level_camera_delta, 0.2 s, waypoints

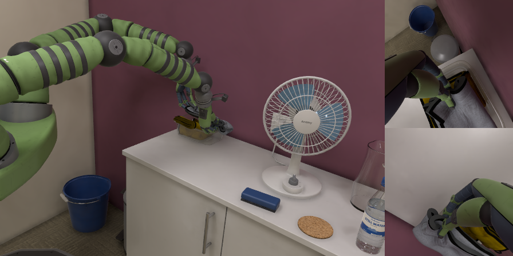R 135 517 1341, 43 46 78, -28 89 -37, 5, tips 18 30 147, 23 50 143, 6 51 144. L 46 495 1471, 53 78 -33, 62 -62 -47, 9, tips 10 -35 145, 16 -55 147, 6 -62 143. Camera 1429, 3 38 93, 100 -7 0

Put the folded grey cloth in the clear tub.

R501497501500500500499t497499500i499504500m500504499 L500500500500500500491t507471495i503526488m500504498
